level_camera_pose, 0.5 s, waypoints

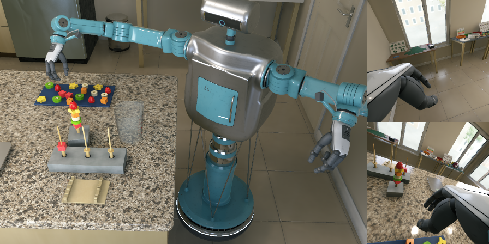R -501 810 1332, 23 96 -14, -50 -1 -87, 35, tips 15 22 124, 21 72 126, 4 72 125. L 398 700 712, -50 87 -6, -12 0 99, 14, tips 15 -27 124, 15 -67 125, 7 -44 74. Base. Camera 991, 2 62 79, 100 -4 0
R375703583523596486450499413035t500500500i500500500m500500500 L600675428450587494488500599014t500500500i500500500m500500500 B500500500

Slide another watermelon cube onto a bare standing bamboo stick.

R370728604525596493473500404036 L600675428451587494488500599014i500501500
